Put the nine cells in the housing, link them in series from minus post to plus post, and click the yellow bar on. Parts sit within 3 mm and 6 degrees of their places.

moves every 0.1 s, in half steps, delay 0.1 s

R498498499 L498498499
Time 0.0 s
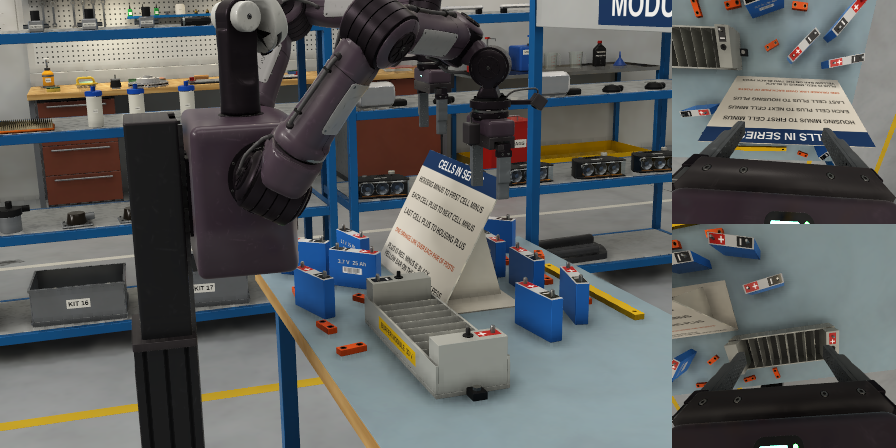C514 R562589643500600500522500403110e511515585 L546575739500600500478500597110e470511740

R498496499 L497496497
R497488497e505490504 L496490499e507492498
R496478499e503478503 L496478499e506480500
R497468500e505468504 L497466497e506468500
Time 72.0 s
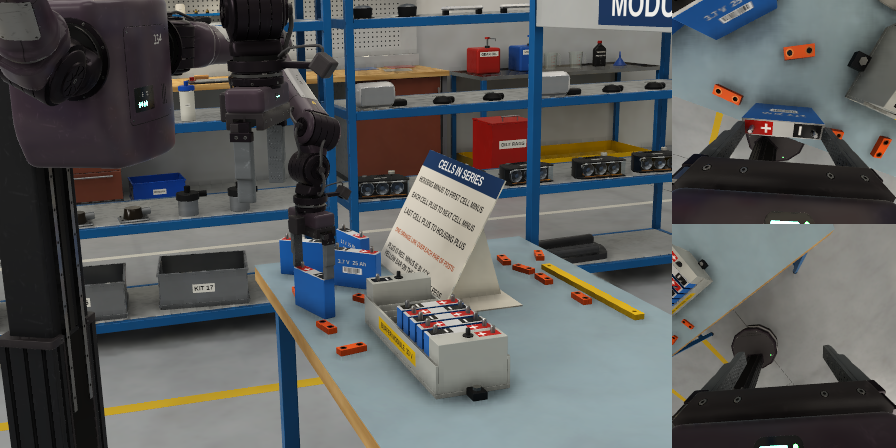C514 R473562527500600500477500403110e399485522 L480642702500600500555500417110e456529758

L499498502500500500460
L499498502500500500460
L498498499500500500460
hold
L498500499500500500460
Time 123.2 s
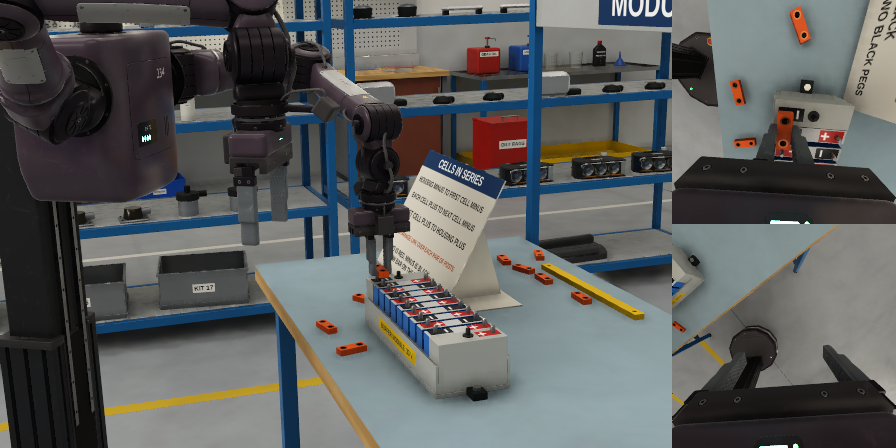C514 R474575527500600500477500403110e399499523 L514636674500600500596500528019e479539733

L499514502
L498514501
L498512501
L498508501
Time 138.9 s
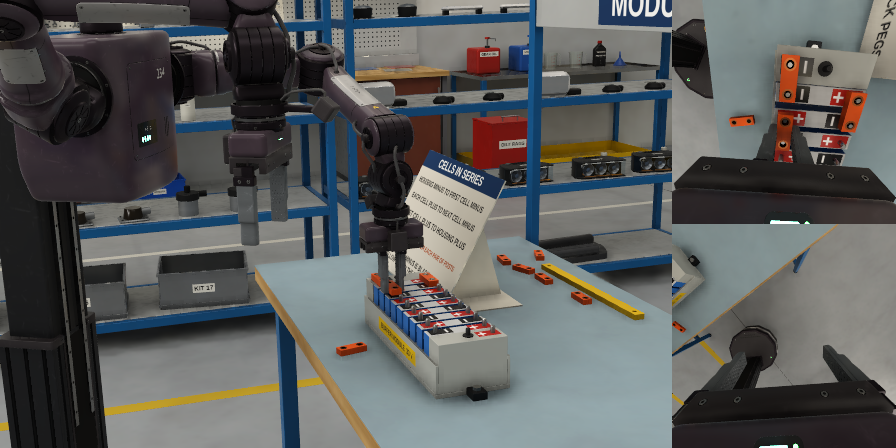C514 R474575527500600500477500403110e399499523 L519640658500600500596500528019e486539717

L497502503
hold
hold
L498502501500500500512
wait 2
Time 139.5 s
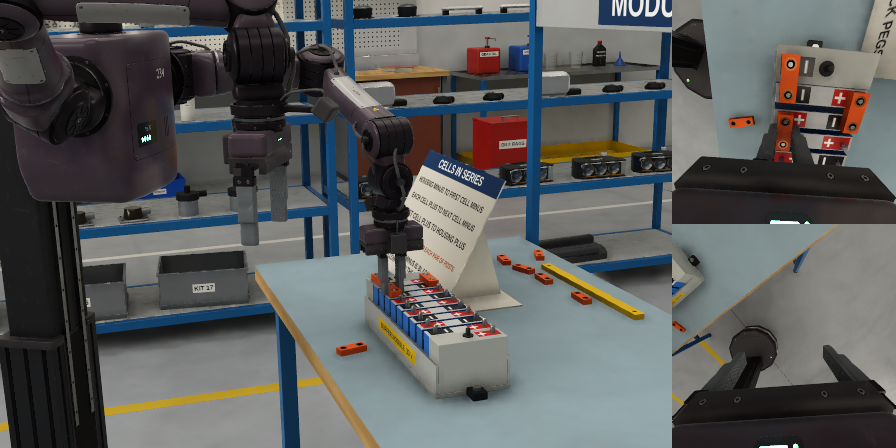C514 R473575527500600500477500403110e399499523 L519640658500600500596500528019e486539716

hold
hold
L497502503
L497488503
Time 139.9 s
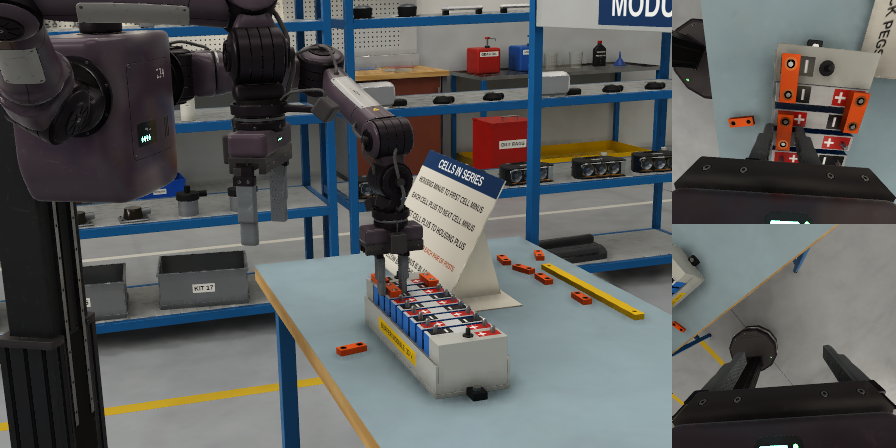C514 R473575527500600500477500403110e399499523 L519640657500600500596500528031e486539716

L497462503
L499446502
L497450503e499470504
L497468503e501474498
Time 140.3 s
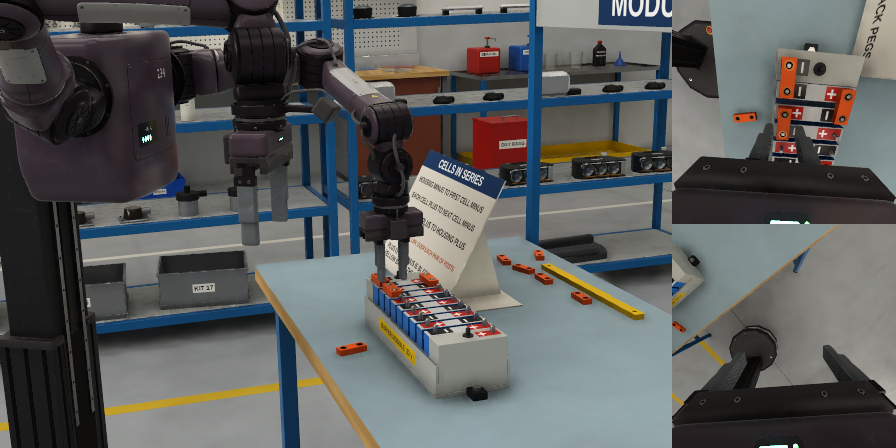C514 R473574527500600500477500403110e399499523 L519630658500600500596500528031e486535718

hold
hold
hold
hold
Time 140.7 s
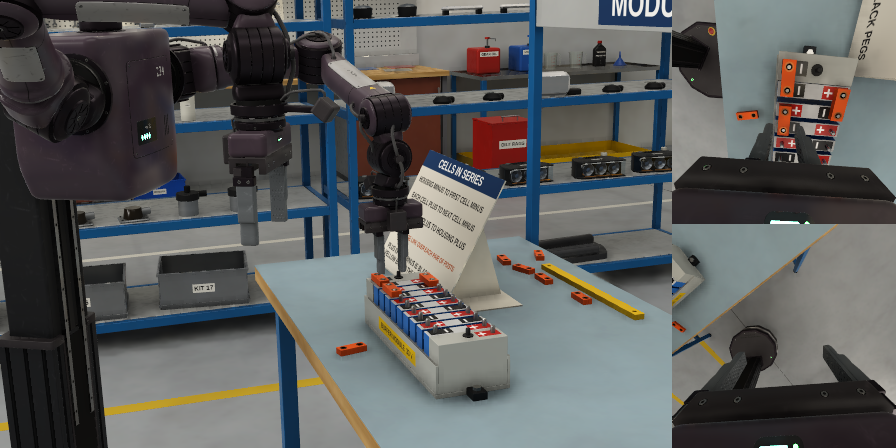C514 R474575527500600500477500403110e399499523 L519629658500600500596500528031e486533718

B502502498
B506508494
B513517488
L503500505 B521526482
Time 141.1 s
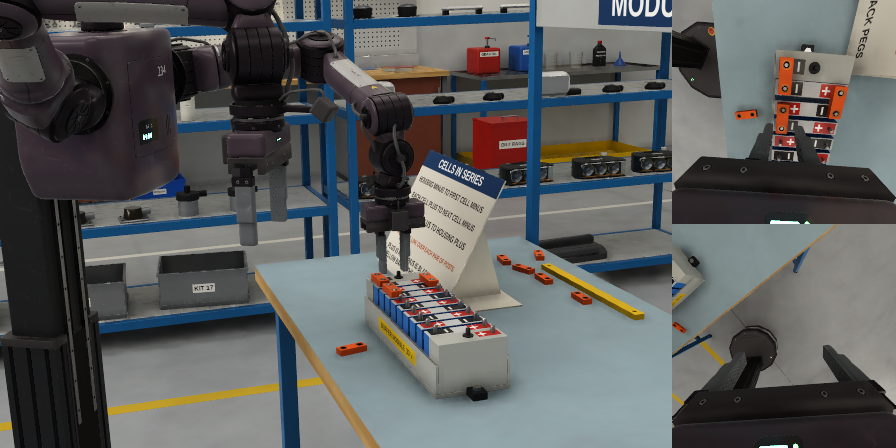C514 R474575527500600500475500403110e401498525 L522629657501600500597499526031e491533719

B527533476
B532539472
B537544468
L496498501 B540548465
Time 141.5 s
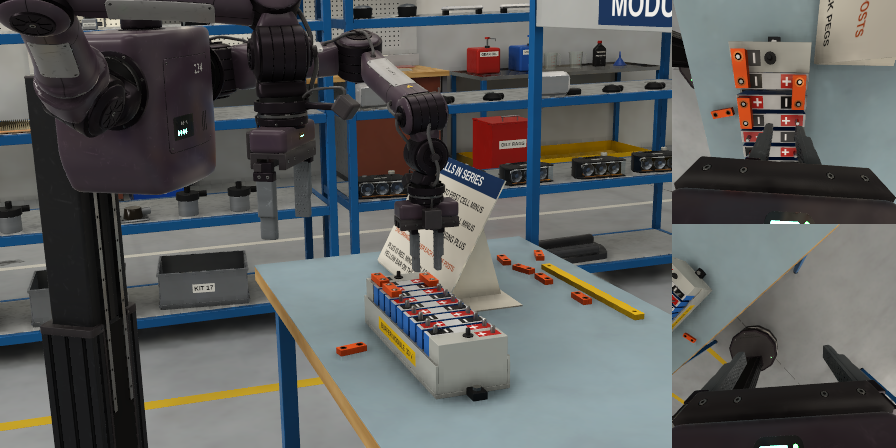C514 R484575535500600500466500406110e409498537 L544629659500600500599500516031e514533723

B541549464
B541549464
B540548464
B538545466
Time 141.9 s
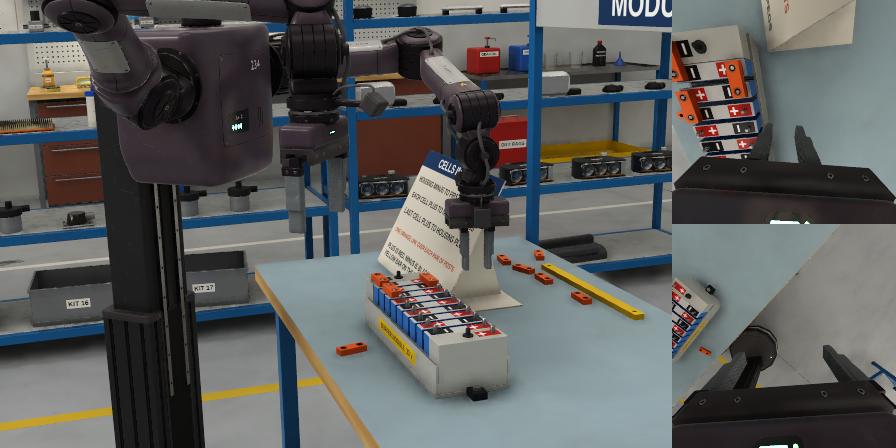C514 R492575540500600500457500410110e419499552 L565629658500600500600500506031e545533724

B534541470
B529536474
B523529479
B517521485
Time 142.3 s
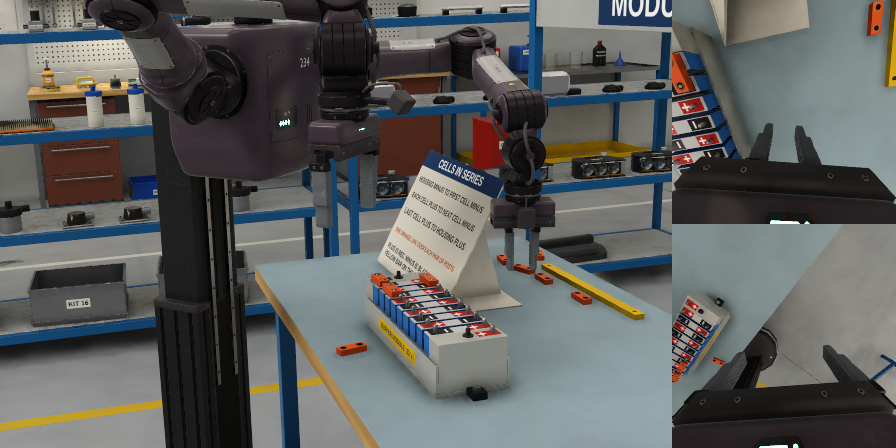C514 R501575545499600500450500414110e427499562 L583629656500600500600500498031e568533724

B510512491
hold
hold
hold
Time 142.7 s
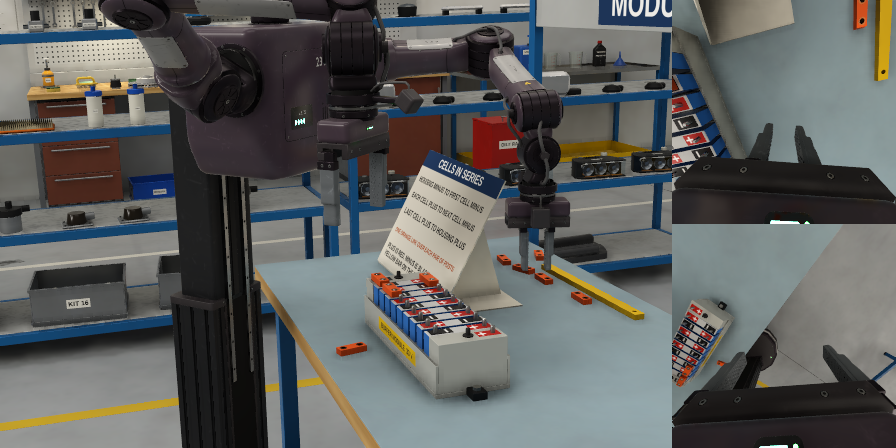C514 R501575545500600500448500414110e429499563 L585629655500600500600500496031e572533723

hold
hold
hold
hold
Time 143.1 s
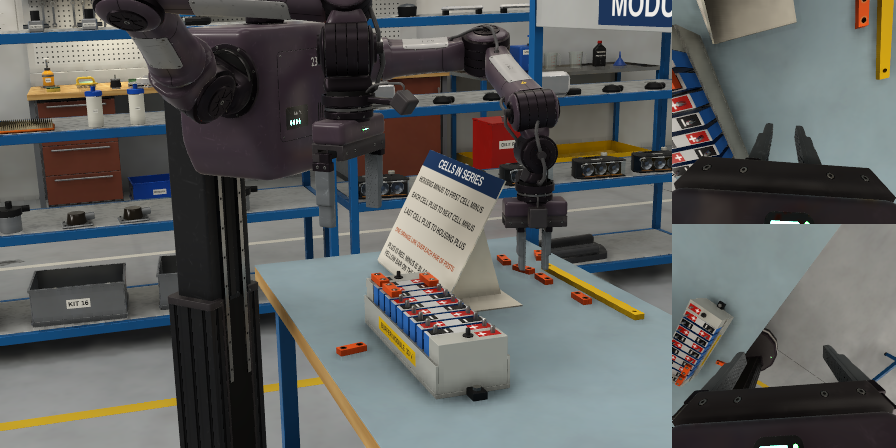C514 R501575545500600500448500414110e430498563 L585629655500600500600500496031e572533723

hold
hold
hold
L513504529500498500507
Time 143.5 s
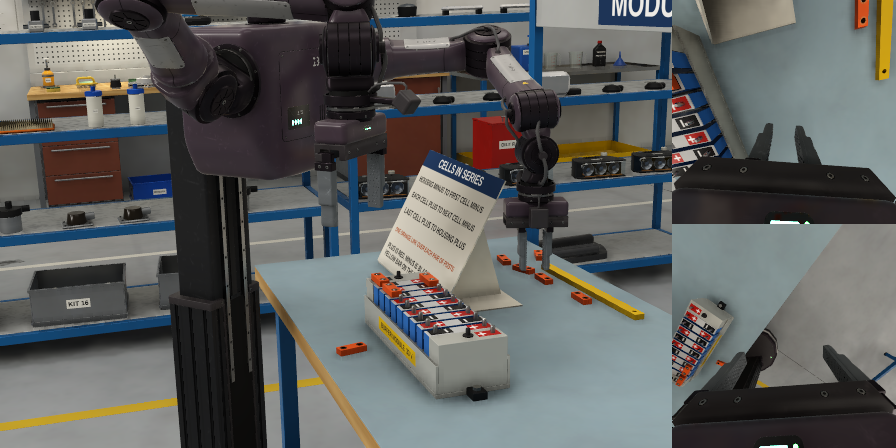C514 R501575545500600500448500414110e429499563 L585629655500600500600500497031e572533723

L531512561
L538518590500498500500
L539520606500496500500
L535520613498496500500e486500579
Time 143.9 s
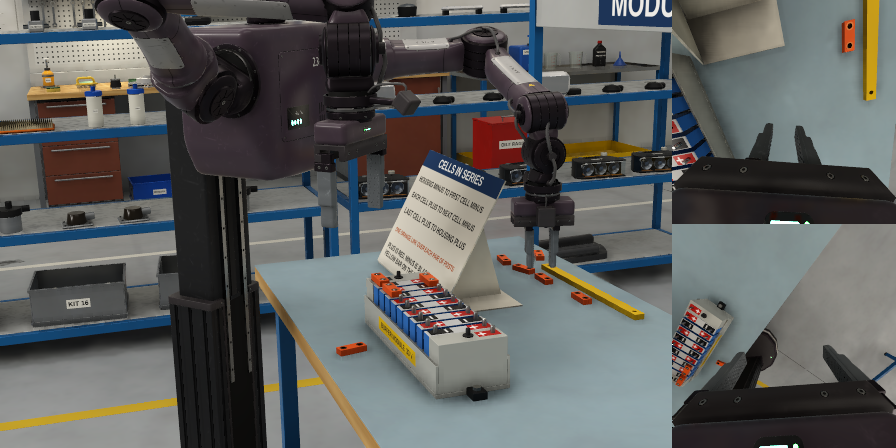C514 R502575545500600500448500414110e429499563 L594633675500600500600500499038e571534737

L529520615500496500500
L519520615500496500500
L511522616500496500500
L505520618500496500500
